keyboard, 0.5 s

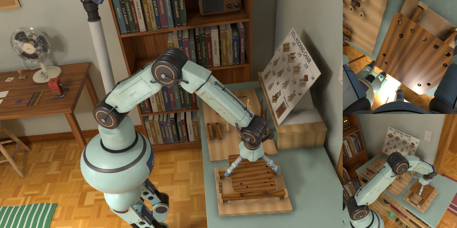R 166 1017 901, 0 96 29, -3 29 -96, 142, tips 0 -109 127, 95 55 129, -96 56 128. Base. Camera 1165, -9 63 77, 99 15 0

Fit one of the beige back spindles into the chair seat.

> r13 thumb 0 2 2 index -1 -1 1 middle 2 -1 1
